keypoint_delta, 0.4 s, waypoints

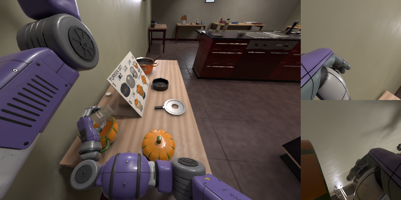R -229 359 284, 13 35 93, -60 -72 35, 43, tips 16 16 124, 21 72 125, 4 75 125, -12 74 122. L -248 -117 482, 24 69 69, 84 21 -50, 96, tips 15 12 123, 21 -106 124, 4 -106 125, -13 -107 122. Base. Head 5 43. Camera 506, 0 68 74, 100 0 0

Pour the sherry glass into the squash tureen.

R527468519451539477488555481t501529493i499483496m500492498r500496499 L500500500t500500500m500500500
